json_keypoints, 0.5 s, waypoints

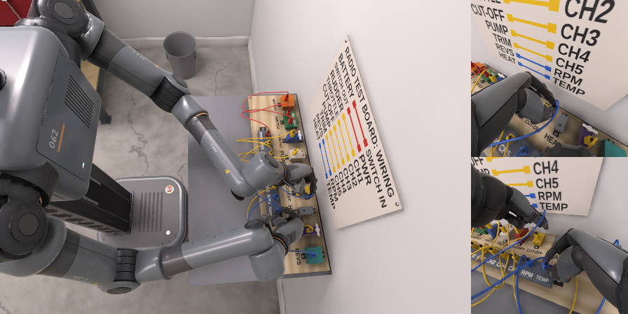R 607 -160 53, -11 63 -77, 99 3 -11, 0, tips 10 37 122, 24 54 124, 6 45 64, -13 42 57. L 684 -117 102, 39 -49 -78, -67 -74 13, 0, tips 17 -37 123, 25 -59 125, 6 -45 63, -14 -43 56. Base. Camera 418 -299 850, 7 38 -92, 100 -7 5
{"right": {"points": [619.7, -234.7, 145.9, 597.0, -159.9, 54.3, 616.9, -159.2, 52.1], "thumb": [9.7, 36.7, 122.4], "index": [24.1, 53.6, 124.1], "middle": [5.6, 44.9, 63.6], "ring": [-13.5, 42.1, 56.5]}, "left": {"points": [636.3, -57.8, 195.2, 676.9, -124.1, 103.2, 690.2, -109.4, 100.7], "thumb": [16.7, -37.3, 123.4], "index": [24.6, -59.1, 124.8], "middle": [5.6, -45.0, 63.4], "ring": [-13.6, -42.9, 56.2]}, "base": [0.0, 0.0, 0.000]}

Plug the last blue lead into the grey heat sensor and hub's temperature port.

{"right": {"points": [619.2, -226.8, 136.5, 595.6, -152.0, 45.1, 615.8, -151.3, 42.7], "thumb": [19.5, 61.8, 112.5], "index": [22.4, 31.2, 112.1], "middle": [5.6, 44.9, 63.5], "ring": [-13.2, 41.3, 57.0]}, "left": {"points": [638.5, -57.2, 193.8, 678.9, -123.6, 101.8, 692.2, -108.9, 99.2], "thumb": [20.7, -49.1, 119.3], "index": [23.6, -47.3, 120.4], "middle": [5.6, -45.0, 63.5], "ring": [-13.4, -42.4, 56.4]}}
